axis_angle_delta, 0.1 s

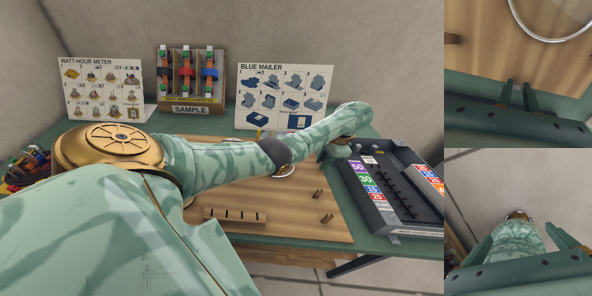R 167 -253 440, -1 0 -100, -63 -78 0, 110. L 641 220 898, 1 0 -100, 57 82 0, 22. Base. Head 58 44. Camera 113 70 1369, 38 61 -69, 85 -52 0

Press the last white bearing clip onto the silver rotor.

right position: 0.0 0.0 0.0
left position: -1.2 1.1 3.8; rotation: 0.00 0.01 1.00 4.0; gripper: 0.0
base: 0.0 0.0 0.0
